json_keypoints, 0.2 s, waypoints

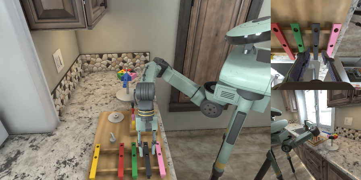R 378 433 83, -22 30 -93, -80 -60 0, 36. Base. Camera 146 832 654, 49 -70 -52, -82 -57 -2
{"arm": {"points": [404.6, 397.5, 194.8, 400.2, 450.2, 83.4, 355.3, 416.4, 83.4]}, "base": [0.0, 0.0, 0.000]}

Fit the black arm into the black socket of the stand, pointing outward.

{"arm": {"points": [405.4, 397.8, 192.7, 401.1, 450.7, 81.5, 356.1, 416.9, 81.4]}}
